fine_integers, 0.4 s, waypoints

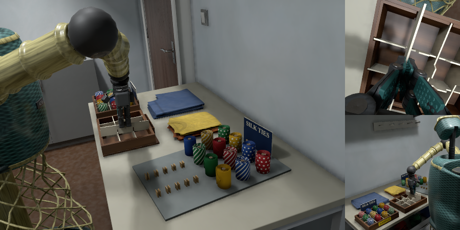R 497 72 96, -5 -2 -100, -27 96 0, 2. Base. Camera 721 -1089 630, -1 91 -41, 100 -3 -9
49684,7194,9586,4151,-30601,150,231,0,0,0

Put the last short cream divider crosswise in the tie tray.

49552,7167,8692,4149,-30602,149,1,59,0,-4
